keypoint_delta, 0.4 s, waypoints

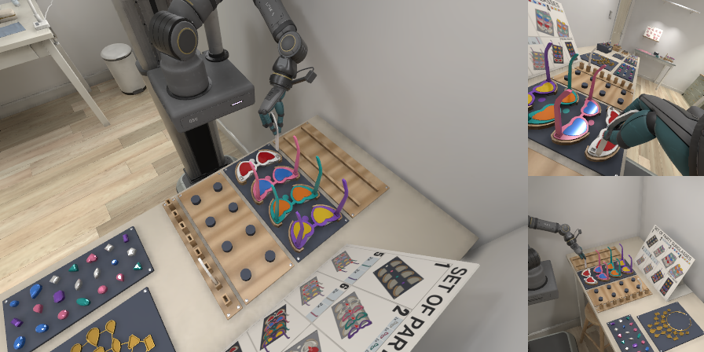R 26 492 502, 22 90 -37, -86 0 -51, 0, tips 13 31 104, 14 44 106, 6 37 55. Base. Camera 1434, -1 82 57, 100 2 0

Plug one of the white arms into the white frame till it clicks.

R506503495494500495494499495t501507498i501494498m500500500 B500500500
